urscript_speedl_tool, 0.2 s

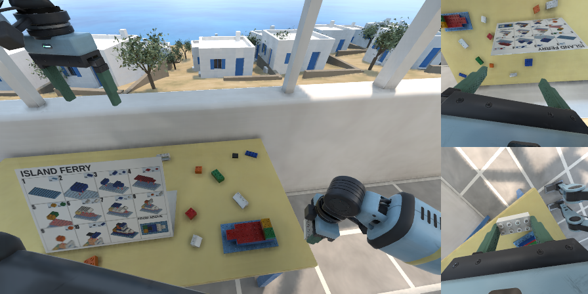R 291 558 204, 0 100 1, -32 1 -95, 62. L -294 177 351, 0 100 1, -98 0 18, 110. Base. Head 10 44. Camera 646, 0 69 72, 100 0 0

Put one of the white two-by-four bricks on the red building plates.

speedl(in_tool([-0.232, 0.056, -0.002, -0.01, 0.00, -0.68]), a=5) # right
rq_move(134) # right
speedl(in_tool([0.000, 0.000, 0.000, 0.00, 0.00, 0.00]), a=5) # left
rq_move(0) # left
set_base([0.000, 0.000, 0.00])
set_head([0.00, 0.00])
